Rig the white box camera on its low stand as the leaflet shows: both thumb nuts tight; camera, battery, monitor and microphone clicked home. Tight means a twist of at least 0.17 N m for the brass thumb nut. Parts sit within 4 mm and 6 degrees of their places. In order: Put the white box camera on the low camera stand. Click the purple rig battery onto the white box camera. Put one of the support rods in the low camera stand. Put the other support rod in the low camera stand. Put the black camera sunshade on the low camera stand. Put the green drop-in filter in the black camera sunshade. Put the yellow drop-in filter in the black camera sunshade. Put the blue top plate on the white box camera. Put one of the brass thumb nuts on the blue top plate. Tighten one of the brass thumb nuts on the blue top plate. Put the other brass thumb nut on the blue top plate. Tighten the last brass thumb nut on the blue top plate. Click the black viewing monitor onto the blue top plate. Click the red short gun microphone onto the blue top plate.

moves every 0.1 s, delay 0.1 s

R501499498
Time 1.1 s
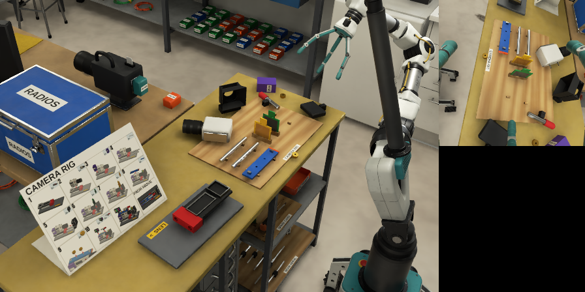C540 R596751669444569454439504579175t500404700i583548700m417548700e704759711

R501497498
R502493498e502498500
R502488497e505491498
R503482497501500501500e508483496
R503476496e509475494
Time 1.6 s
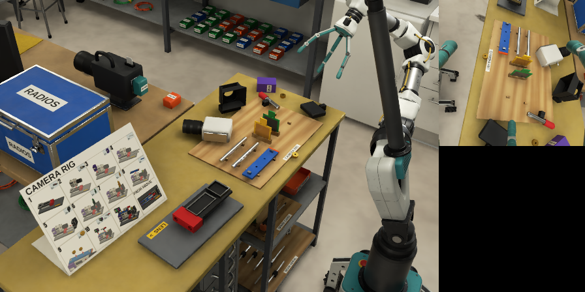C540 R596749669444569454439504579175t500404700i583548700m417548700e705756711

R503471497e510469493
R502466497e510464492
R502463498e509461491
R501465498e508462492
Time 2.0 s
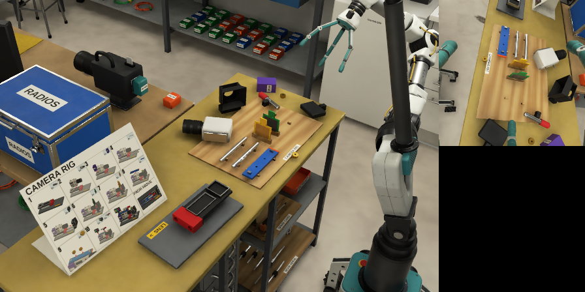C540 R597740668444568454439503579175t500404700i583548700m417548700e708744707

R500467499e508464492
R500470499e508467494
R500471498e508467494
R500470498e508467495
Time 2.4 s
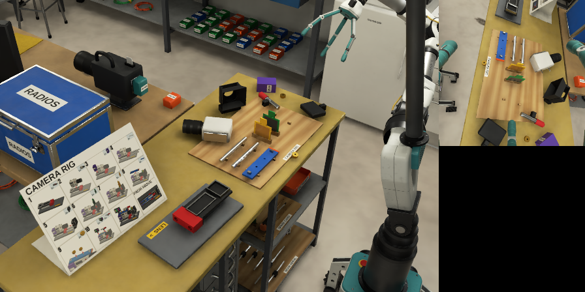C540 R597730668444569454439503579175t500404700i583548700m417548700e710732705

R500469498e507466494
R500470499e506468495
R500472499e506469495
R500473499e506471496
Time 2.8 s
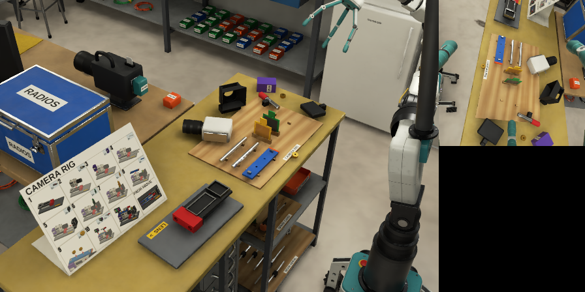C540 R597721668444569454439503579175t500404700i583548700m417548700e712720702

R500471499e505470496
R500471498e504470497
R499470498e504469497
R499471498e504469497
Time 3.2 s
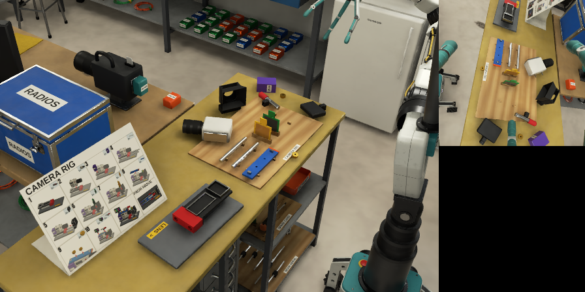C540 R597712668444569454439503579175t500404700i583548700m417548700e713709701

R499471499e504469497
R499471499e503470497
R499472499e503472498
R499472499e503472498
